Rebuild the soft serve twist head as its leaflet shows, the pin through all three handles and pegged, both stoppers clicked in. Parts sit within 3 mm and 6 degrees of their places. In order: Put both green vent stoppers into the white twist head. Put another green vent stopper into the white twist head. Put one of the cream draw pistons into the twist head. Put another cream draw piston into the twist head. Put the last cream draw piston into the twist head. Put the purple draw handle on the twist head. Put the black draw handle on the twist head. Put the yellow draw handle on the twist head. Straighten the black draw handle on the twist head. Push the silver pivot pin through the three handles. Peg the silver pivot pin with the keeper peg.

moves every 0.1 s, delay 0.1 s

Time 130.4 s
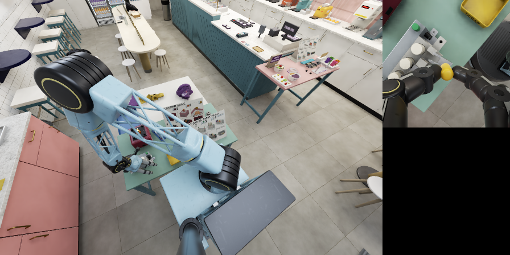C557 R411727322515594529587502450011t500482674i530595677m500517677r470594676e431550316

R494525491497506501500e485522502
R498518496e489515497
R500509499e495507497
Re499501499
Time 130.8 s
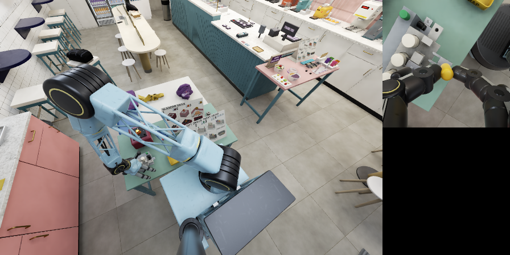C557 R409736319516596524582501443011t500482674i530595677m500517677r470594676e427558319

hold
hold
R498501504497501497500
R497501509495502494500
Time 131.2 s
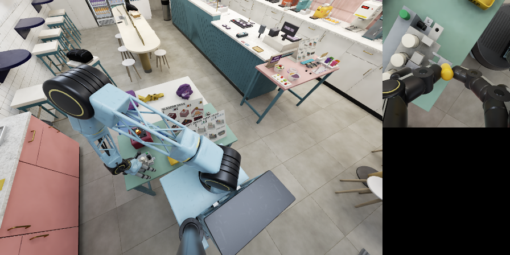C557 R409736319516596524582500443011t500482674i530595677m500517677r470594676e426559318

R497501512
R497501509498501498500
R496500505
R495500508
